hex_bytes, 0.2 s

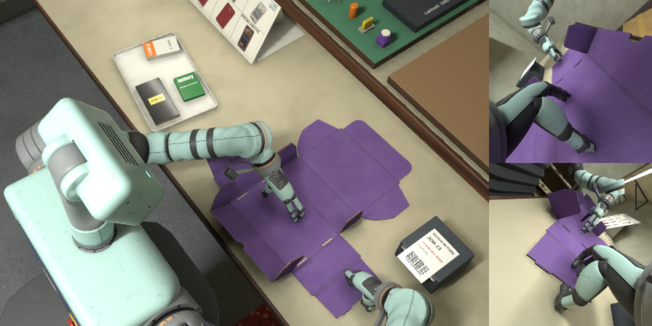R 249 1313 466, -5 99 9, -51 -10 85, 22, tips 14 15 91, 14 63 91, 5 37 62. L 86 1300 678, 3 100 -2, -75 3 66, 81, tips 13 10 102, 17 -89 104, 3 -90 105. Base. Camera 1312, 0 85 52, 100 0 0

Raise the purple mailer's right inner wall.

80783D81181C7FA7FFB9C800800800800800800800800800800800800800800800000800800800800800800800800800800800800
